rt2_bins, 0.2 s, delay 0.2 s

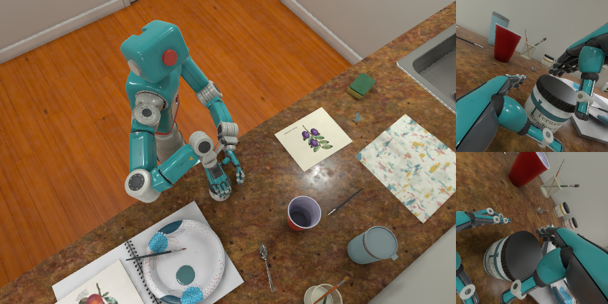R 305 -286 81, 0 0 -100, 68 -73 0, 63, tips 10 -20 75, 13 79 76, 3 79 77, -8 80 74, -19 78 61. L 314 -256 53, -38 -90 -19, -92 39 0, 63, tips 10 21 73, 14 -83 75, 3 -84 74, -8 -84 71, -20 -80 58. Camera 391 -631 1028, -7 43 -90, 99 17 0

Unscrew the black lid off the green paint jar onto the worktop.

0 128 128 128 128 128 128 0 129 140 133 127 120 131 128 124 128 128 123 132 128 122 132 124 119 123 128 128 128 0 128 128 128 128 128 128 128 128 128 128 128 128 128 128 128
